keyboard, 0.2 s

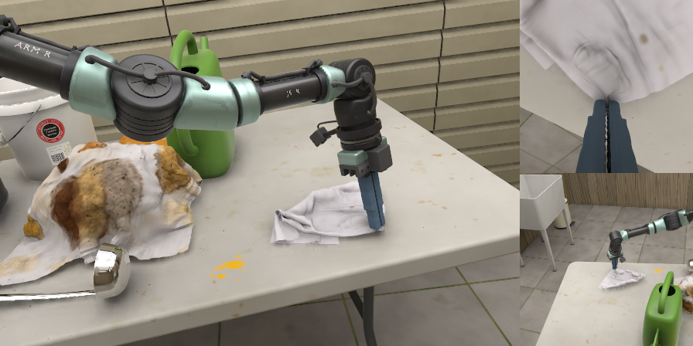R 149 418 565, 15 98 -16, 75 -1 66, 2. Camera 444, -6 47 88, 99 12 0

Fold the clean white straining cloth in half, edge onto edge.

> a1 r4 w1 j1 x1
